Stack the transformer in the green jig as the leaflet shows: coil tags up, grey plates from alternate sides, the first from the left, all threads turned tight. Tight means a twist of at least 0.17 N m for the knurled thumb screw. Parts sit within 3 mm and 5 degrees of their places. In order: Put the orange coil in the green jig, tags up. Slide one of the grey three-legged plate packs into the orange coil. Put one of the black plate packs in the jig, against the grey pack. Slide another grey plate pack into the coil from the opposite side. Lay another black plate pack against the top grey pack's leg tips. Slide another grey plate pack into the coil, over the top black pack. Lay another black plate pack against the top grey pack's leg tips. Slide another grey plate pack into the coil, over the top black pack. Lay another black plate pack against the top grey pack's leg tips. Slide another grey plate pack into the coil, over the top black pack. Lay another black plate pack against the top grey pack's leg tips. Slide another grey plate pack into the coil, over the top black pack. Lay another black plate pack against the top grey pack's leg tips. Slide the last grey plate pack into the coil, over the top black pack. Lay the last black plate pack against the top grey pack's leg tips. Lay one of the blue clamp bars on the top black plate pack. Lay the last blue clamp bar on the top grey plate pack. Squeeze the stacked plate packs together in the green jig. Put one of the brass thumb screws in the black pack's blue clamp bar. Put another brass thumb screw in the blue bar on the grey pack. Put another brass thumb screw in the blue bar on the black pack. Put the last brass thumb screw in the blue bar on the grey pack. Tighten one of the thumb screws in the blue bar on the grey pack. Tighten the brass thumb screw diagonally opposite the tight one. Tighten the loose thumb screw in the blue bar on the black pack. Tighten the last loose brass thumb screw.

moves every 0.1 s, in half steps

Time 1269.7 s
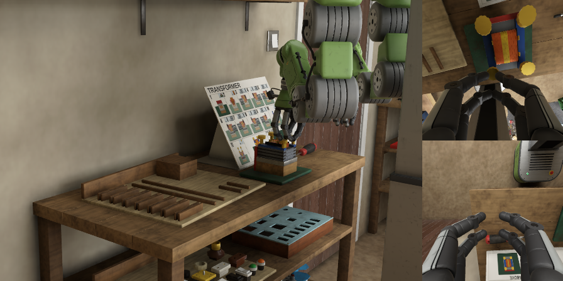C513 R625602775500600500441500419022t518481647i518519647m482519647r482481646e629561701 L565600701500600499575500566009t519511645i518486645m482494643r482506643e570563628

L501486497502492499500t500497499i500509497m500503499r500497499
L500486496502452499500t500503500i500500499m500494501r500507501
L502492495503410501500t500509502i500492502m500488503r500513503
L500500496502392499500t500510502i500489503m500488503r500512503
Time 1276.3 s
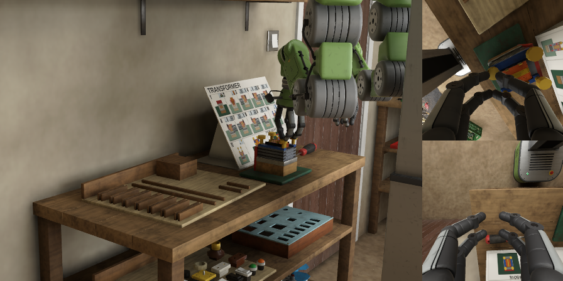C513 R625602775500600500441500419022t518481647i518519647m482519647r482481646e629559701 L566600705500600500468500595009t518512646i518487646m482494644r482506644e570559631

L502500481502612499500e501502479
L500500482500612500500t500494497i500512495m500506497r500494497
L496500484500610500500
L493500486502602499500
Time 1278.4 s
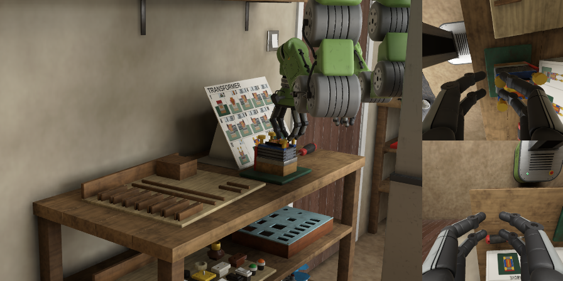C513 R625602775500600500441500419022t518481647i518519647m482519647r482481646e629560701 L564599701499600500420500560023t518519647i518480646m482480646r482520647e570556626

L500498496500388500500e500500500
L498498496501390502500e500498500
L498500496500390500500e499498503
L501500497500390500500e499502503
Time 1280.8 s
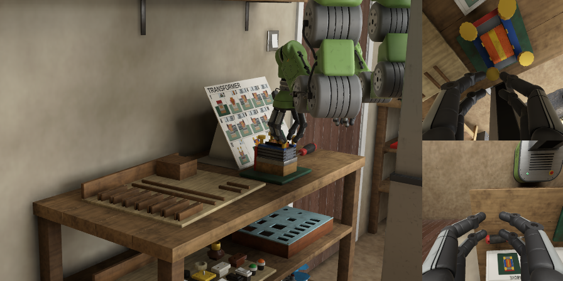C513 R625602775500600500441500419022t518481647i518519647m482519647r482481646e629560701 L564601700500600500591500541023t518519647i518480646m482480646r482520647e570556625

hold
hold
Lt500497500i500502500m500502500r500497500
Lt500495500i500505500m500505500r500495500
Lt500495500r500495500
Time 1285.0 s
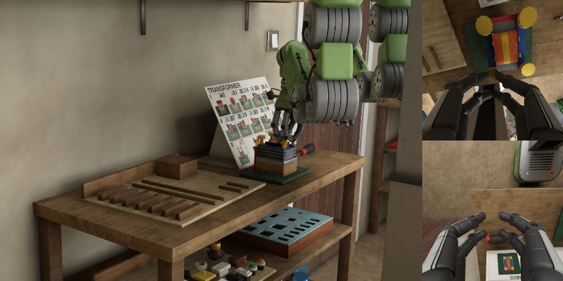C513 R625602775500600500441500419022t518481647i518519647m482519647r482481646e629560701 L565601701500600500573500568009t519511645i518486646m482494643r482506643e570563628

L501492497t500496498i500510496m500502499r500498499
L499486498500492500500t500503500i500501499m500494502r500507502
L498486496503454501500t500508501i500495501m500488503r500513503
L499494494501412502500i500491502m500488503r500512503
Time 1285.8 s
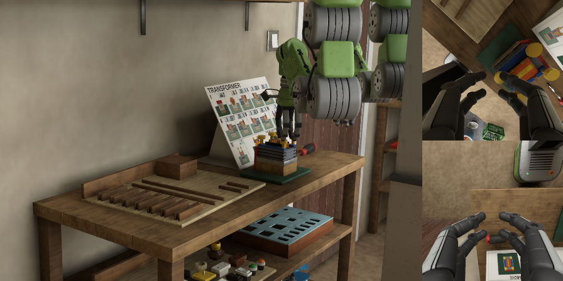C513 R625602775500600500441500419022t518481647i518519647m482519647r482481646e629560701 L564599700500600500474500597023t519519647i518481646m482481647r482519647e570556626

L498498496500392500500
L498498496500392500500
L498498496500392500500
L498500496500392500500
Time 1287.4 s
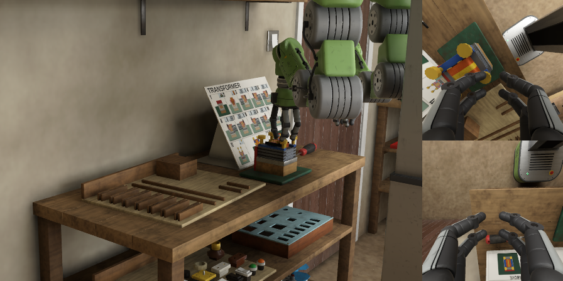C513 R625602775500600500441500419022t518481647i518519647m482519647r482481646e629560701 L562599700500600500544500410023t519519647i518481646m482481647r482519647e569552625

L498500496500390500500
L498498496500390500500
L498498496500392500500
L500500496500400500500
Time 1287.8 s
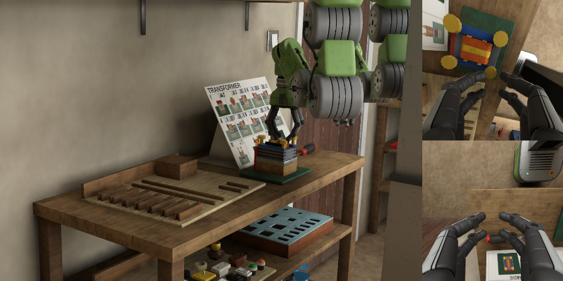C513 R625602775500600500441500419022t518481647i518519647m482519647r482481646e629560701 L561599700501600500596499472023t519519647i518481646m482481647r482519647e569552624

L501506497501438502500
L501512497501478502500
hold
L501502497
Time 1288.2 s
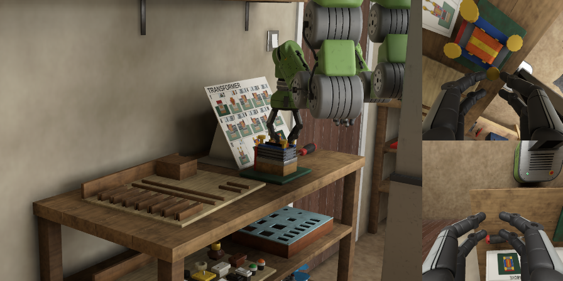C513 R625602775500600500441500419022t518481647i518519647m482519647r482481646e629560701 L561601699500600500600500490023t519519647i518481646m482481647r482519647e569553624

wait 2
Lt500497500i500502500m500503500r500497500
Lt500495500i500504500m500505500r500495500
Lt500495500m500505500r500495500
Lt499500500i500504500m500505500r500495500
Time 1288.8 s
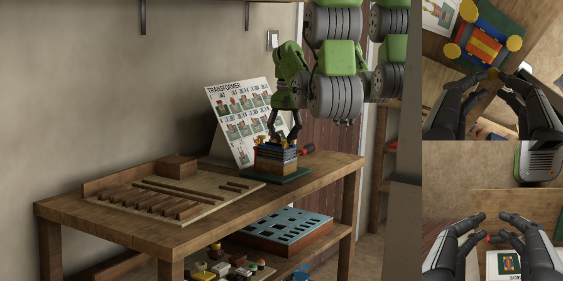C513 R625602775500600500441500419022t518481647i518519647m482519647r482481646e629560701 L561601700500600500599500490016t519516647i518483646m482484647r482516647e569553624

Lt500501500i500504500
Lt500495498i500506498m500506498r500494498
L499500498500508500500t500492498i500508497m500507497r500493497
L495500498500546500500t500492498i500508497m500507497r500493497
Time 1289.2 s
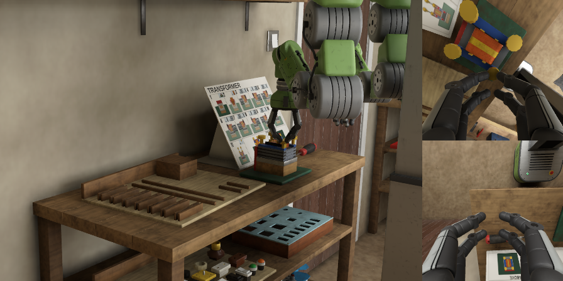C513 R625602775500600500441500419022t518481647i518519647m482519647r482481646e629560701 L561601700500600500599500487010t518512645i518487646m482491645r482509645e569553624

L487500502499588498500t500494498i500508497m500506497r500494497
L486502507499608498500i500510496m500505498r500495498
L487502509500612500500t500493497i500511495m500506497r500494497
L490500512500612500500t500492497i500513495m500507497r500493497
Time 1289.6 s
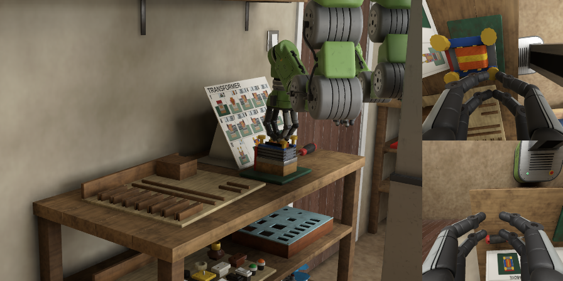C513 R625602775500600500441500419022t518481647i518519647m482519647r482481646e629560701 L558601701501600500564500423009t519512646i518486646m482494644r482506644e568556627

L493500513500610500500t500491496i500514494r500492496
L498500514502610499500t500490496i500515494m500508496r500491496
L501500515502610499500
L506500515501612502500e501506520
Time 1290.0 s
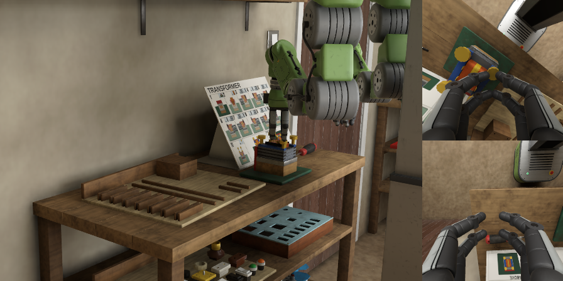C513 R625602775500600500441500419022t518481647i518519647m482519647r482481646e629560701 L557601705501600499485500401009t519512646i518487646m482494643r482506643e567559632

L509500513501612502500e503498514
L511500512502610499500t499491496i500513494m500507497r500493497e501498511
L514502509502610499500e503502510
L516500505500612500500e505502506
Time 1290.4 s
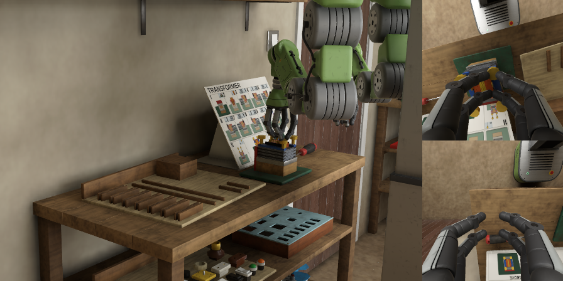C513 R625602775500600500441500419022t518481647i518519647m482519647r482481646e629560701 L560601708500600499416500446009t519512646i518487646m482494643r482506644e568559634

L515500503500604500500e505502504
L510500502502564499500e503504501
L504500498502522499500e499504498
L501500497
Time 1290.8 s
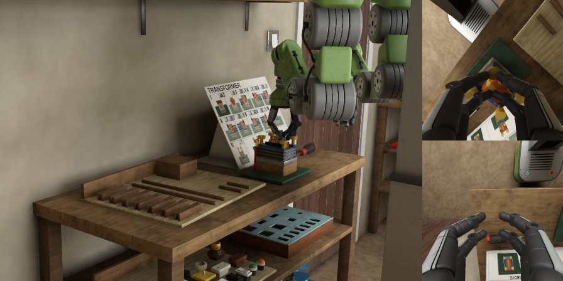C513 R625602775500600500441500419022t518481647i518519647m482519647r482481646e629560701 L562601709500600499400500493009t519512646i518487646m482494643r482506644e569559635

hold
L501500497501502502500t499488495i500517492m500511495r500489495
L504504498503522501500t499480489i500528484m500522487r500478487
L507506496502544499500t499478488i500531482m500524485r500476485
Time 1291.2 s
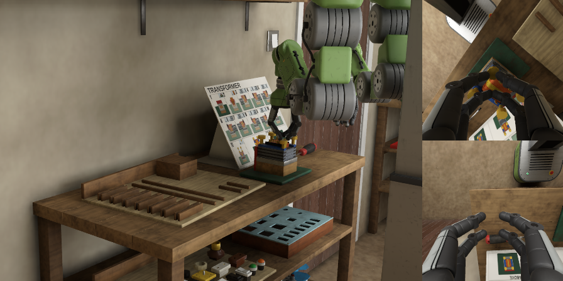C513 R625602775500600500441500419022t518481647i518519647m482519647r482481646e629560701 L562601709500600500400500500009t520512646i518487646m482495643r482505643e569559635

L508506494502554499500t499477487i500532481m500525484r500475484
L508506494500556500500t499476487i500533480m500525484r500474484e504504495
L508506494500556500500t499476486i500534479m500526483r500474483e504498495
L507506492500556500500r500473483e503504496
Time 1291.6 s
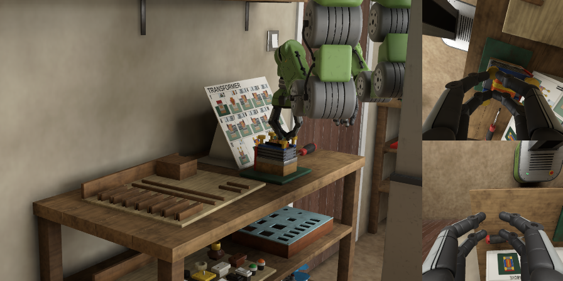C513 R625602775500600500441500419022t518481647i518519647m482519647r482481646e629560701 L564601708500600500408500540009t520512646i518487646m482495643r482505643e570560634

L507506492500556500500e504504494
L505506493502558499500e504506494
Re500502500 L504506491502558499500e502502490
L503506489500556500500t498476486i500535478m500527482r500473482e503504492
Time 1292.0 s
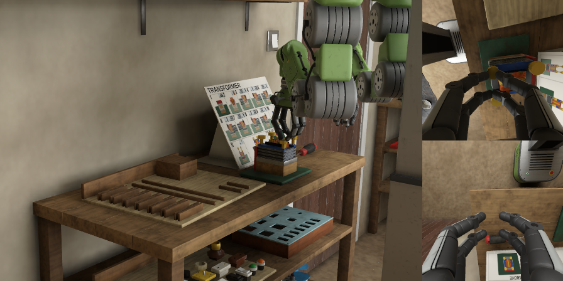C513 R625602775500600500441500419022t518481647i518519647m482519647r482481646e629560701 L565601707500600500433500574009t521511645i518487646m482495643r482505643e570560633

L503506489500556500500t498475486i500535478e502508495
Re500502500 L502506490500558500500e502504490
L501506488500558500500e501504493
L501506488502556499500
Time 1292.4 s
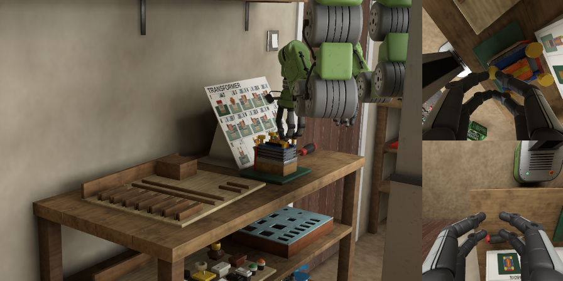C513 R625602775500600500441500419022t518481647i518519647m482519647r482481646e629560701 L566601705500600500469500595009t521511645i518487646m482495643r482505643e571560632

L499506489501556497500
L497506490499558498500
L497506490500558500500
L497506490500554500500
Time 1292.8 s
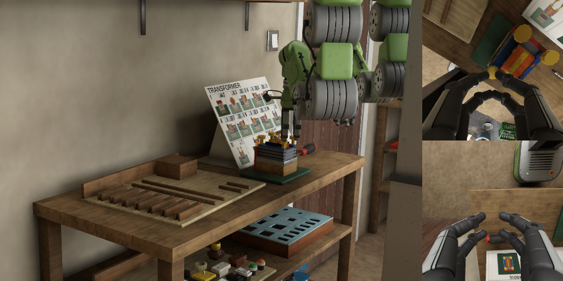C513 R625602775500600500441500419022t518481647i518519647m482519647r482481646e629560701 L567601703500600500510500599009t521511645i518486646m482495643r482505643e571562630

L496506493500536500500
hold
hold
hold
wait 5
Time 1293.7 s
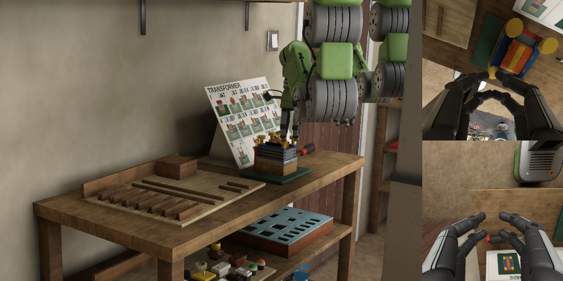C513 R625602775500600500441500419022t518481647i518519647m482519647r482481646e629560701 L567601703500600500525500597009t521511645i518486646m482495643r482505643e571563630

L496504497501518497500
L495504496501534497500
L495506494499540498500
L494506496500536500500
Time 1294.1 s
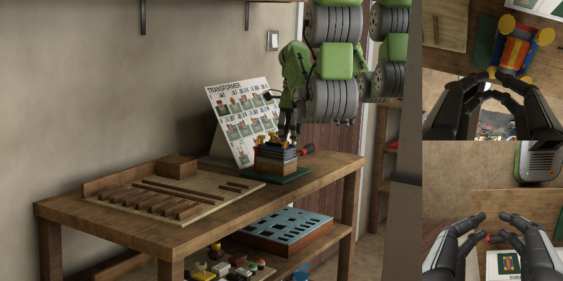C513 R625602775500600500441500419022t518481647i518519647m482519647r482481646e629560701 L566601702500600500539500592009t521511645i518486646m482495643r482505643e570564630

L496506497500522500500
hold
hold
Lt498477487i500536479m500526483r500474483
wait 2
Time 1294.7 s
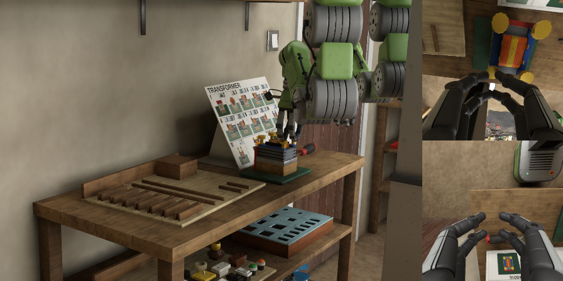C513 R625602775500600500441500419022t518481647i518519647m482519647r482481646e629561701 L566601701500600500550500587009t521510645i518486646m482495643r482505643e571564629

L499500498500500500500
hold
hold
L499500498
L501498497500500500500
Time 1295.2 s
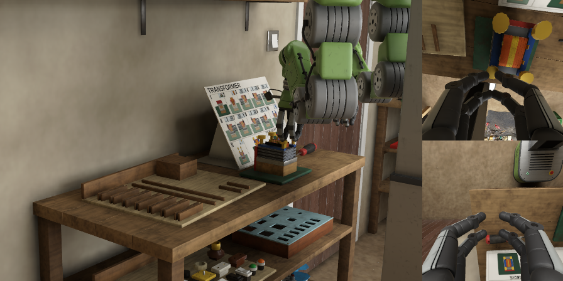C513 R625602775500600500441500419022t518481647i518519647m482519647r482481646e629560701 L566601702500600499549501587009t520511645i518486646m482495643r482505643e571564629

hold
Lm500525483r500475483
Lm500524483r500476483
Lt498478487i500534479m500523484r500477484
Lt498485492i500525487m500513491r500487491
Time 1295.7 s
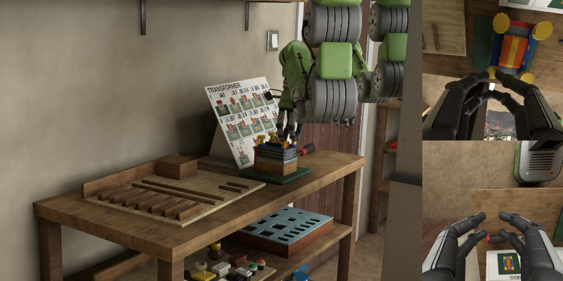C513 R625602775500600500441500419022t518481647i518519647m482519647r482481646e629560701 L566601702499600499548501587009t520511645i518486646m482495642r482505642e571564629

Lt499499498i500507496m500495500r500505500
Lt499508501i500496500m500483504r500517504
Lt499509502i500494501m500483505r500518505
Lt499509502i500493501m500488504r500513504
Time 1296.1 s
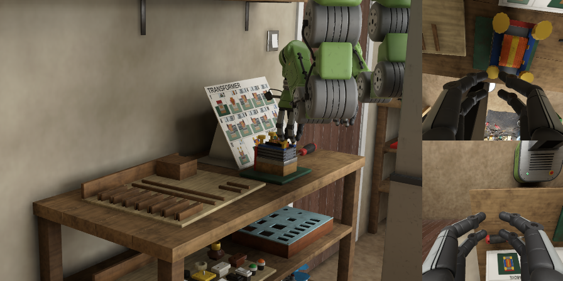C513 R625602775500600500441500419022t518481647i518519647m482519647r482481646e629560701 L566601702500600499549501587020t519518647i518483646m482480646r482520646e571564629

L499496498t499503500i500496500m500496501r500504501
L499486498501504497500i500499500
L500476496501494497500t500499500m500501500r500499500
L502484495502450499500r500499500
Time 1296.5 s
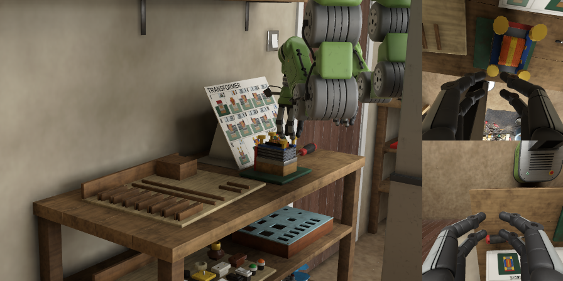C513 R625602775500600500441500419022t518481647i518519647m482519647r482481646e629560701 L566597702501600500543500590024t518520646i518480646m482479646r482522647e570561629

L502494499502408499500
L497498508500392500500m500501500r500499500
L492498515500390500500r500499500
L491500518500388500500
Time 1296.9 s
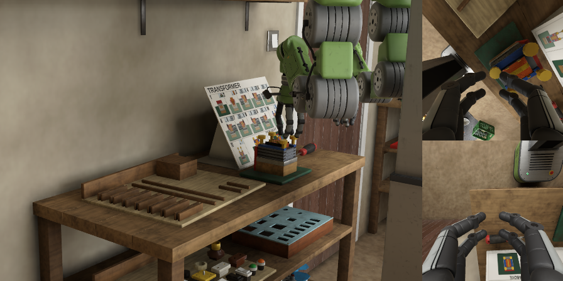C513 R625602775500600500441500419022t518481647i518519647m482519647r482481646e629560701 L565597704501600500473500596023t519519647i518480646m482479646r482521647e570557630

L491500518500388500500m500501500r500499500
L491498518500390500500
L493496517500390500500e497482515
L493498517501388502500e497490517
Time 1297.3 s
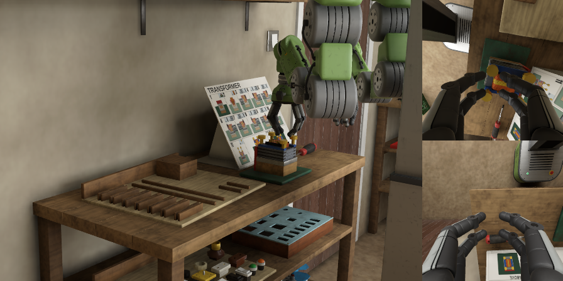C513 R625602775500600500441500419022t518481647i518519647m482519647r482481646e629560701 L563597709500600500406500533023t519519647i518480646m482480646r482520647e569551633

L490500516501388502500e496494518
L491498518502388499500e496492518
L491498518500388500500
L491498518500388500500
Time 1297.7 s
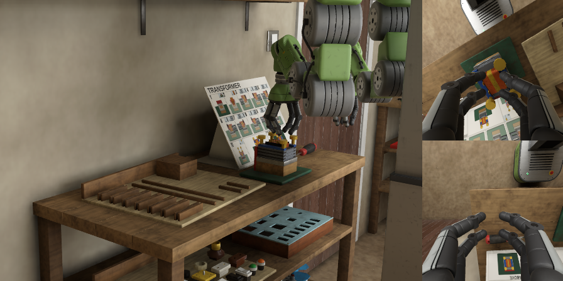C513 R625602775500600500441500419022t518481647i518519647m482519647r482481646e629560701 L561598713500600500414500449023t519519647i518480646m482480646r482520647e569548637

L493498517501390502500e496488518
L493498517501390502500e497494520
L493498517500388500500e495494521
L491498518502388499500e495490521
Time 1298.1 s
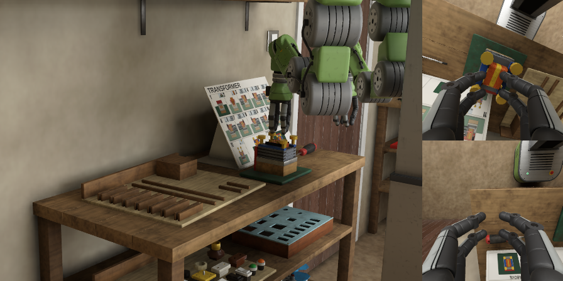C513 R625602775500600500441500419022t518481647i518519647m482519647r482481646e629560701 L559597718500600499482499402023t519519647i518480646m482480646r482520647e568546642

L491500518503388501500e495494521
L493498517501388502500e495496521
L492498515500388500500e495496521
L491498518500388500500e493494522
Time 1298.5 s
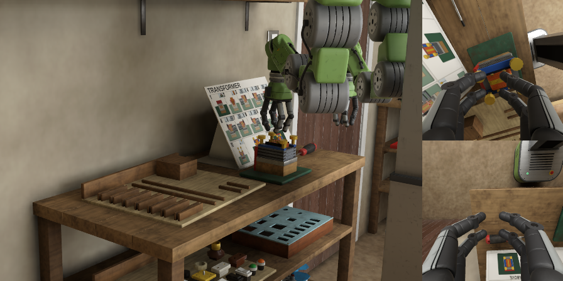C513 R625602775500600500441500419022t518481647i518519647m482519647r482481646e629560701 L557597722500600499562499422023t519519647i518480646m482480646r482520647e567544646

L492498515500388500500e494498519
L495498507503388501500e497500511
L498498501501388502500e498502501
L501498497500390500500e500502500
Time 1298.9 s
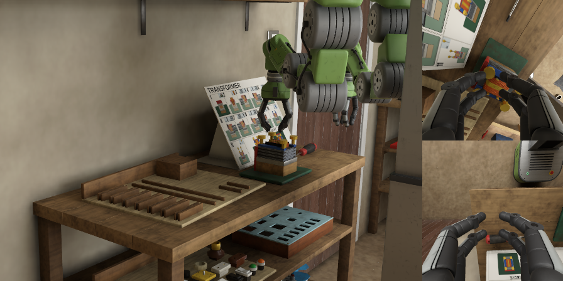C513 R625602775500600500441500419022t518481647i518519647m482519647r482481646e629561701 L556598725501600499600499496023t519519647i518480646m482480646r482520647e566544649

L502500495500398500500e500502500
L503512496501440502500
L501520497501482502500
L500514496500498500500
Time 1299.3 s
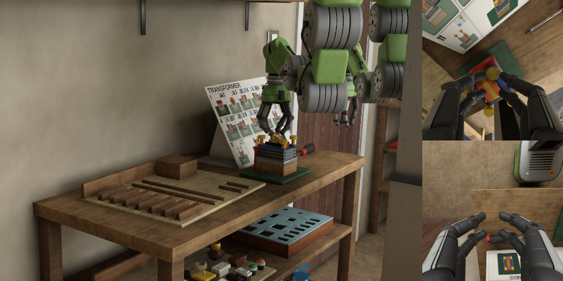C513 R625602775500600500441500419022t518481647i518519647m482519647r482481646e629561701 L556600724501600499595500533023t519519647i518480646m482480646r482520647e566545649

hold
L501498497
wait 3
Lt500495500i500505500m500505500r500495500
hold
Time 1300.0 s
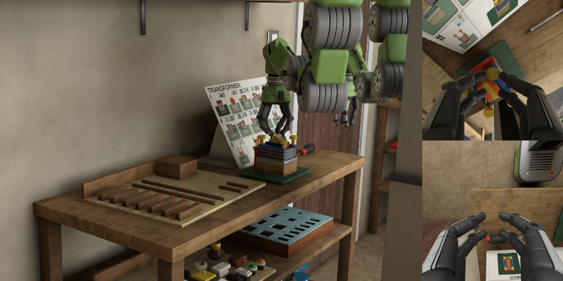C513 R625602775500600500441500419022t518481647i518519647m482519647r482481646e629561701 L557600724501600499595499533020t519517647i518482647m482482647r482518647e566545648

Lt500498500i500505500m500505500r500495500
Li500501500m500502500r500498500
Lt500494498i500508497m500505498r500494498
Lt500492497i500510496m500507497r500493497
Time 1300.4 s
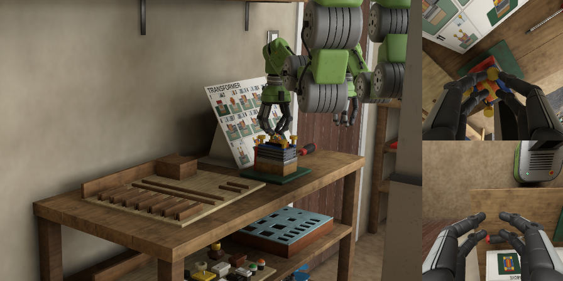C513 R625602775500600500441500419022t518481647i518519647m482519647r482481646e629561701 L556600725501600499595499533016t519516647i518484646m482488645r482512646e566545648

L496500497500528500500r500493497
L491500496500572500500t500495498i500508497m500505498
L487502496500598500500t500496499i500509497m500504499r500496499
L486502498500604500500t500495499i500510497m500504499r500496499
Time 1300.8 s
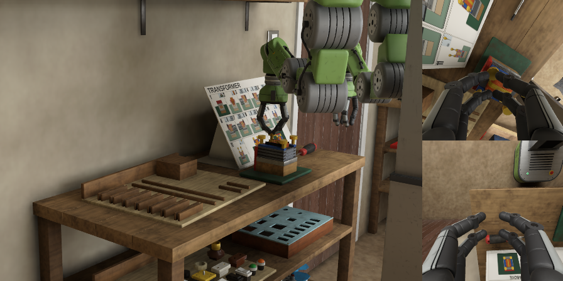C513 R625602775500600500441500419022t518481647i518519647m482519647r482481646e629561701 L554600724500600499598500478010t519512645i518486646m482493644r482507644e565547649

L486502503500606500500t500494498i500511496m500505498r500495498
L487502505500608500500t500493497i500513495m500506497r500494497
L490502507500608500500t500492497i500514494m500507497r500493497
L491502509498606501500i500515494m500507497r500493497
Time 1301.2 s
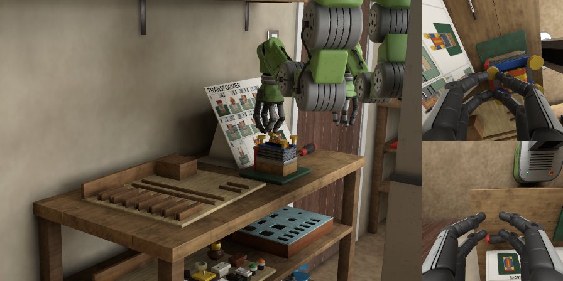C513 R625602775500600500441500419022t518481647i518519647m482519647r482481646e629561701 L551600726500600499551500414009t519511645i518486646m482494643r482506643e564550651

L494502510498606501500
L497502511500606500500
L501502511500606500500
L503502510500606500500
